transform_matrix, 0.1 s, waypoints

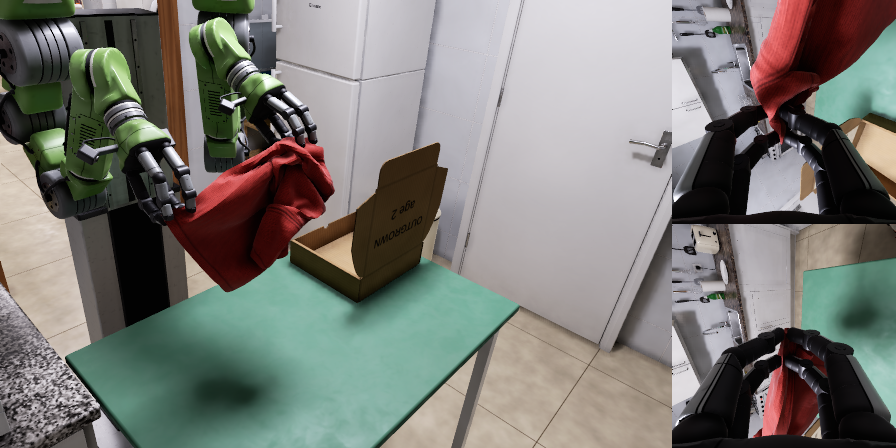R 465 -179 386, 76 0 -64, -64 0 -76, 0, tips 18 -5 147, 18 11 147, -18 7 147, -18 -9 148. L 465 81 437, 81 14 -56, -58 8 -81, 2, tips 19 0 146, 18 -19 147, -18 -9 148, -18 7 147. Base. Camera 1081 -524 747, -57 67 -48, 73 68 7
right matrix: -0.001 -0.645 0.764 0.465 -1.000 0.000 -0.002 -0.179 0.001 -0.764 -0.645 0.386; gripper: 0.000; thumb: 0.018 -0.005 0.147; index: 0.018 0.011 0.147; middle: -0.018 0.007 0.147; ring: -0.018 -0.009 0.148
left matrix: 0.071 -0.579 0.813 0.465 -0.986 0.083 0.145 0.081 -0.151 -0.811 -0.565 0.437; gripper: 0.002; thumb: 0.019 0.000 0.146; index: 0.018 -0.019 0.147; middle: -0.018 -0.009 0.148; ring: -0.018 0.007 0.147
base: 0.000 0.000 0.000

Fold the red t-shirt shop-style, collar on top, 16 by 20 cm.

right matrix: -0.001 -0.644 0.765 0.465 -1.000 -0.001 -0.002 -0.179 0.002 -0.765 -0.644 0.386; thumb: 0.018 0.014 0.137; index: 0.018 -0.014 0.134; middle: -0.018 -0.017 0.133; ring: -0.018 0.017 0.133
left matrix: 0.069 -0.591 0.803 0.464 -0.986 0.081 0.145 0.082 -0.151 -0.802 -0.578 0.437; gripper: 0.000; thumb: 0.019 -0.016 0.137; index: 0.018 0.006 0.136; middle: -0.018 0.018 0.133; ring: -0.018 -0.018 0.132
